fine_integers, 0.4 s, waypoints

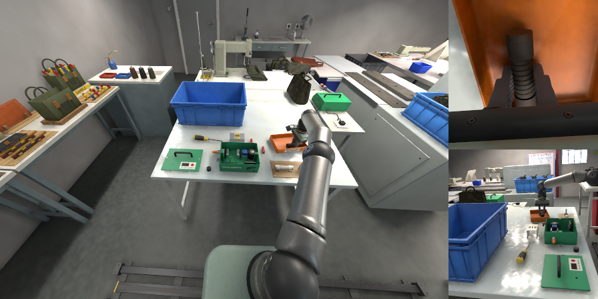R 721 -289 19, 4 0 -100, 99 16 4, 22. Base. Camera 13 152 703, 69 2 -72, 2 -100 0
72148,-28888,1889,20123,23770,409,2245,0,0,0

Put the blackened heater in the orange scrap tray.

72163,-28800,1780,20121,23768,405,3444,1,1,0
